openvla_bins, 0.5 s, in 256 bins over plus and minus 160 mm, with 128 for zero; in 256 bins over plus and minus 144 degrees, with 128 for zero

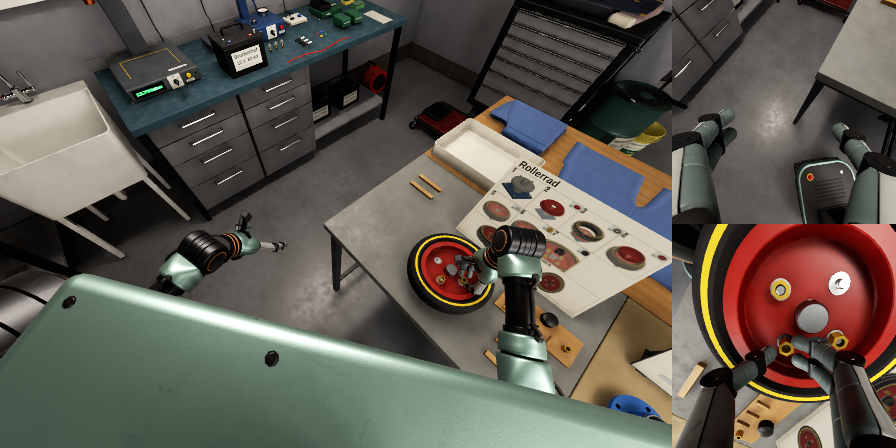R 380 161 717, 0 51 86, 13 -85 51, 16, tips 0 -17 145, 12 16 147, -12 16 147. L -211 39 730, 25 -8 97, 92 34 -21, 107, tips 0 63 145, 12 -61 147, -12 -62 147. Base. Camera 797, 0 -51 -86

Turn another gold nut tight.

130 127 128 128 101 83 32 128 128 128 128 128 128 128 128 128 128 128 128 128 128 128 216 128 128 128 128 128 128 128 128 128 128 128 128
